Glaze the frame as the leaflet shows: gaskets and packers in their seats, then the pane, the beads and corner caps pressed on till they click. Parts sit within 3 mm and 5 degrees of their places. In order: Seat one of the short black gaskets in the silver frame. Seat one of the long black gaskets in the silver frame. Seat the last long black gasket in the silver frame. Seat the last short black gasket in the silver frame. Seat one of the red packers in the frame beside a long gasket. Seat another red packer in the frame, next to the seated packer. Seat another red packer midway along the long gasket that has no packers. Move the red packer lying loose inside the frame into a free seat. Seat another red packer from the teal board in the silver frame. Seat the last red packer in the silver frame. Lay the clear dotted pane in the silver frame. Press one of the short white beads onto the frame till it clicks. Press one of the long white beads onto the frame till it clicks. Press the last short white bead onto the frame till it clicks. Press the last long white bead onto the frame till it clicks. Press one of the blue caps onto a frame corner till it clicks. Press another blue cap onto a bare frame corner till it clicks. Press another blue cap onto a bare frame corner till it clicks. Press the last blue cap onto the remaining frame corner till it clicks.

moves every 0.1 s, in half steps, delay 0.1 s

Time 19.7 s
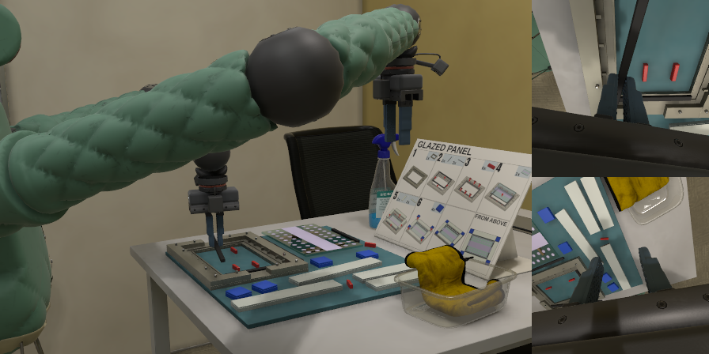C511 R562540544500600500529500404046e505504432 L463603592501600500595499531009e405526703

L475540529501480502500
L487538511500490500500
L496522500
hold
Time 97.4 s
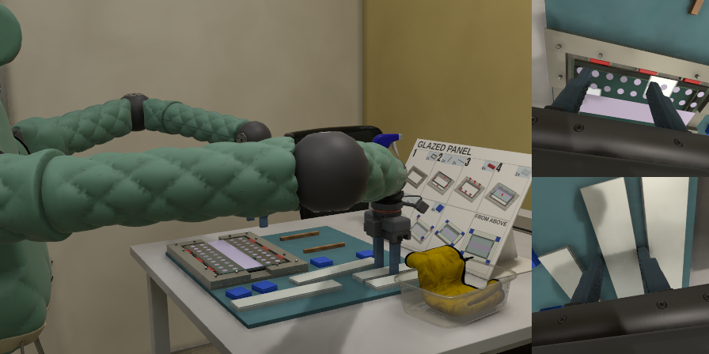C511 R563617574500600500544500410044e518538458 L490601626500600500543500410070e395531709

R499498498500500500487
hold
hold
hold
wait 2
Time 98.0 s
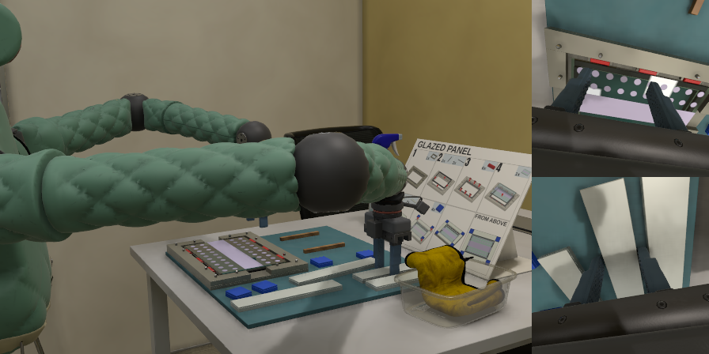C511 R563617574500600500544500410044e518538458 L490601626500600500543500410070e395531709

hold
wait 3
R493470498
R484442497e497474503
R459426494
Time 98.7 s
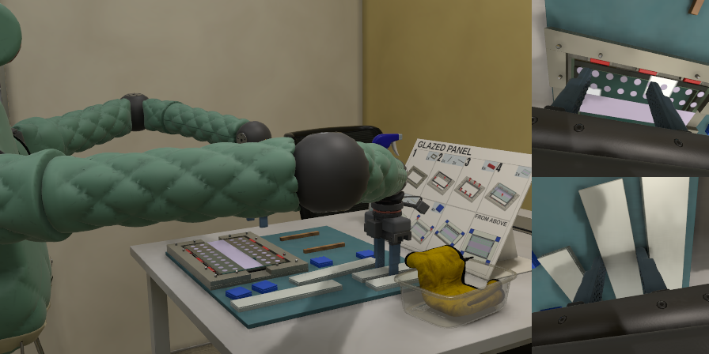C511 R563614574500600500544500410040e517534457 L490601626500600500543500410070e395531709

R430432490500502500500
R406454488
R395478488
R389494488e497496480
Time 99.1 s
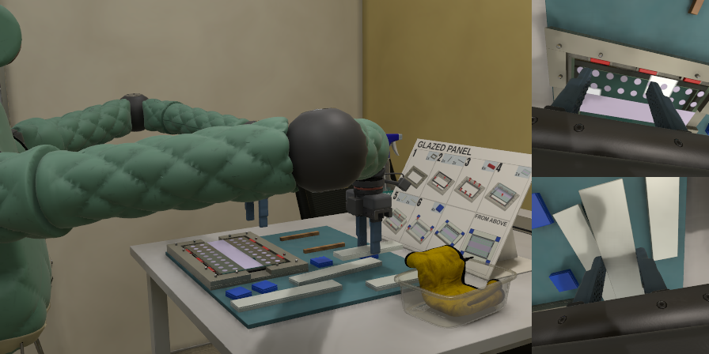C511 R550603573501600500544500410040e516529452 L490600626500600500543500410070e395531709

R389498488501502502500e497496482
R385498490e498498490
R387498489e498498490
R387498489e499500498
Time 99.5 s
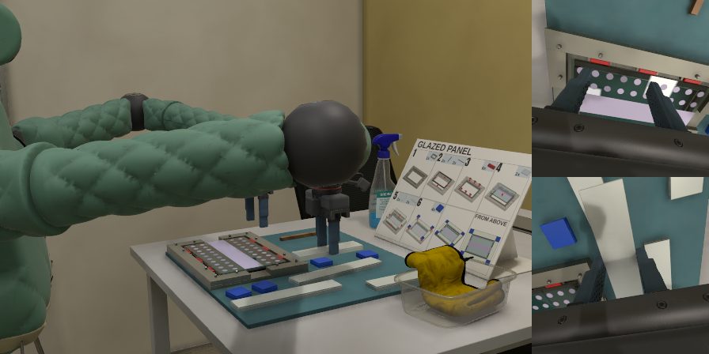C511 R527603571501600500543500410040e515526447 L490601626500600500543500410070e395531709

R387498489
R389500488
R398504489e502502510
R430516494e504508516
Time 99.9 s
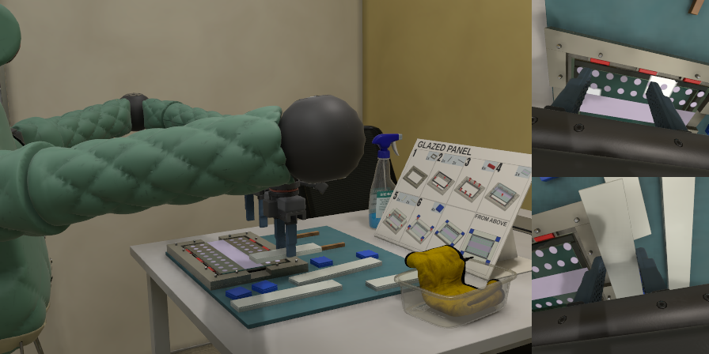C511 R504603569501600500543500410040e514524445 L490600626500600500543500410070e396531709

R465528498e506516515
R487522499e505518509
Re504516505
hold
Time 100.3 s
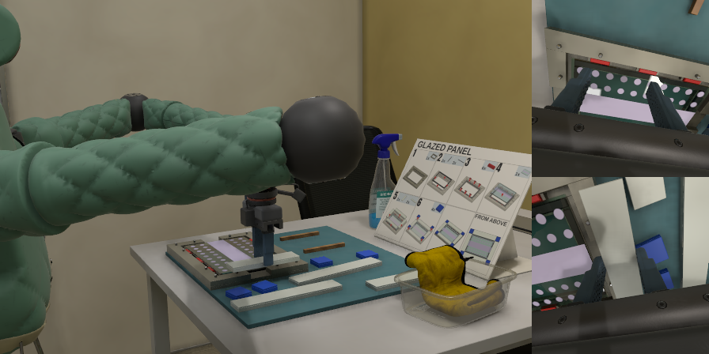C511 R495608568500600500543500410040e514526447 L490601626500600500543500410070e396531709

hold
R487498518500496500500
R480502533
R482504530500496500500
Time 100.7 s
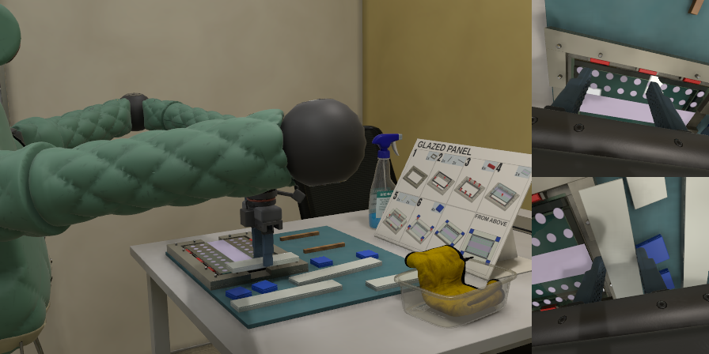C511 R494608569500600500544500410040e515526448 L490600626500600500543500410070e395531709

R490506514
R494506502
R496506500
R496504501
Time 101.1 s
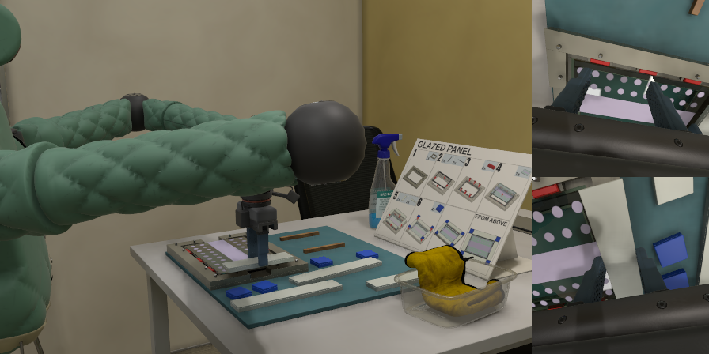C511 R491609574500600500545500411040e516527453 L490601626500600500543500410070e396531709

R496506501
R498510501
R499512498
hold
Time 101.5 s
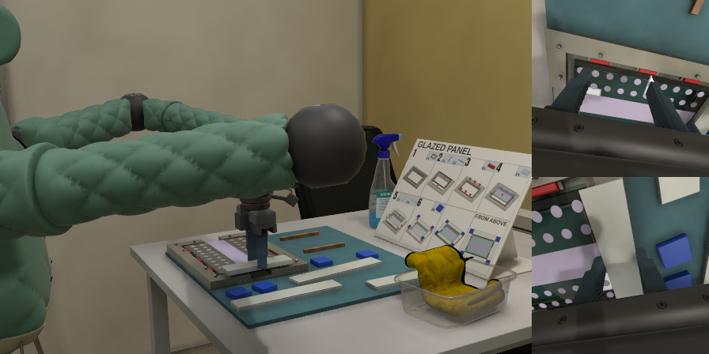C511 R491612574500600500545500411040e516529454 L490601626500600500543500410070e396531709

R499502498
hold
hold
R499512498
R499520498e503512507
